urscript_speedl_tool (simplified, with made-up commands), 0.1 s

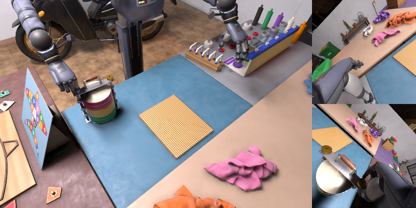R -341 590 576, -1 100 0, 68 1 -73, 19, tips 15 23 124, 15 69 125, 7 45 69, -10 42 62, -22 41 55. L 341 525 748, 0 100 0, -56 0 83, 96, tips 15 12 123, 21 -106 124, 4 -106 125, -13 -107 122, -28 -104 102. Base. Camera 818, 1 76 65, 100 -1 0

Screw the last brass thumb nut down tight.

right: speedl(in_tool([0.000, 0.000, 0.000, 0.00, 0.00, 0.00]), a=5)
right: rq_move(214)
right: set_thumb([-0.057, 0.030, -0.003])
right: set_index([0.057, -0.027, 0.000])
right: set_middle([0.000, 0.000, 0.000])
right: set_ring([0.000, 0.000, 0.000])
right: set_little([0.000, 0.000, 0.000])
left: speedl(in_tool([0.000, 0.000, 0.000, 0.00, 0.00, 0.00]), a=5)
left: rq_move(0)
left: set_thumb([0.000, 0.000, 0.000])
left: set_index([0.000, 0.000, 0.000])
left: set_middle([0.000, 0.000, 0.000])
left: set_ring([0.000, 0.000, 0.000])
left: set_little([0.000, 0.000, 0.000])
set_base([0.000, 0.000, 0.00])
